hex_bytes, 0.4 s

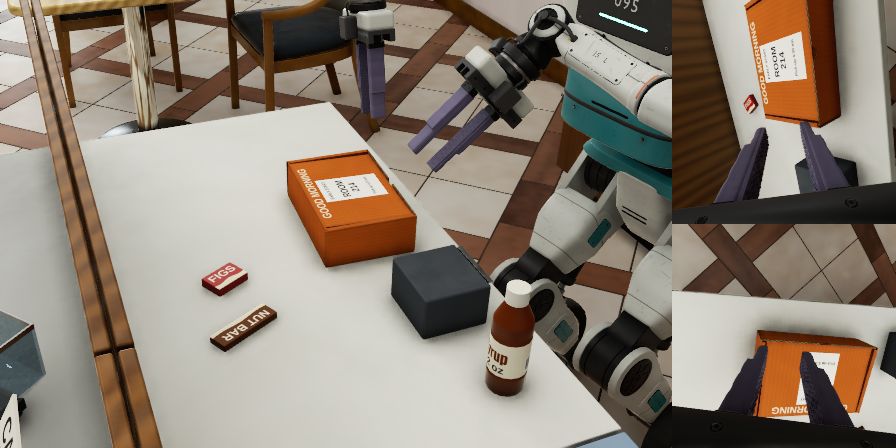R 65 613 1301, 8 97 -23, 29 -24 -92, 40. L 142 607 1126, -70 68 -22, 65 73 20, 40. Base. Camera 770, 0 55 84, 100 0 0

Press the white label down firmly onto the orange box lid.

80F7CE7D8800800800AFF803808805800800800B0B800800800
